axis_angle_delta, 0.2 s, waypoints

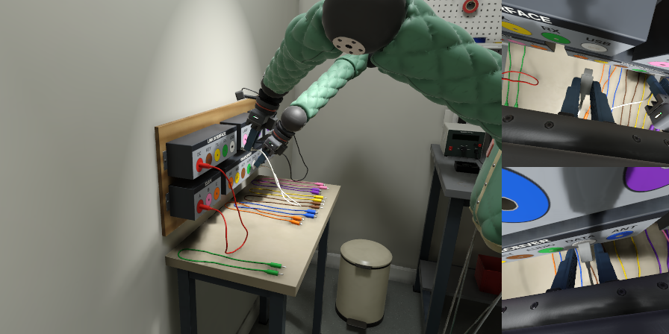R 855 -89 932, 58 0 -81, 0 -100 0, 27. L 818 106 1044, 38 0 -92, 0 -100 0, 16. Base. Camera 424 1116 1321, 34 -89 -30, -93 -36 1

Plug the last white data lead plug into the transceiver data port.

right position: -0.1 0.0 0.0; rotation: -0.80 -0.57 0.18 0.4
left position: 2.2 -0.2 0.0; gripper: 0.0
base: 0.0 0.0 0.0
